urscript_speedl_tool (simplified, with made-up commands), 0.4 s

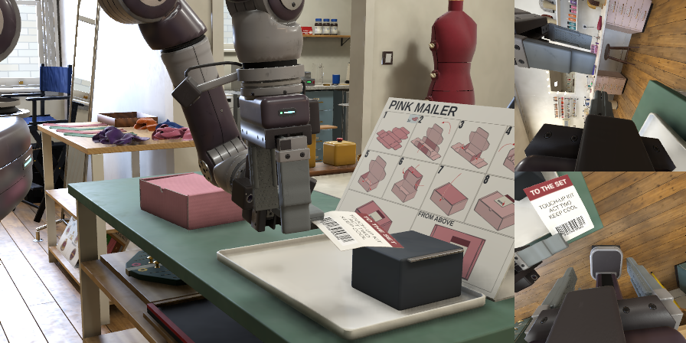R 24 166 688, 7 100 1, 27 -1 -96, 94. L 62 197 768, 49 17 -85, -7 99 16, 0. Base. Camera 357, 0 18 98, 100 0 0

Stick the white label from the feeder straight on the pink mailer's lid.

right: speedl(in_tool([-0.021, -0.106, -0.018, -0.01, 0.04, 0.19]), a=5)
right: rq_move(0)
left: speedl(in_tool([0.133, 0.047, -0.118, -0.15, 0.66, 0.15]), a=5)
left: rq_move(255)
set_base([0.000, 0.000, 0.000])
